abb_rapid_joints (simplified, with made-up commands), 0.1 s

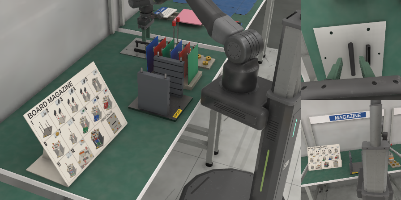R joints 10 74 39 0 67 -27, 752 -193 872, 0 0 -100, -28 96 0, 40. Torso joints 537. Base. Camera -678 1440 1906, 54 -63 -55, -76 -65 0
MoveAbsJ [10.3,74.2,38.5,-0.2,67.0,-26.8], v10, fine, tool0;
g_MoveTo 40.5;
Set_torso [536.9];
Set_base [0.0,0.0,0.0];

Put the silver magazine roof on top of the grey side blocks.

MoveAbsJ [10.3,74.5,38.8,-0.2,66.4,-26.8], v20, fine, tool0;
Set_base [0.1,0.0,0.0];
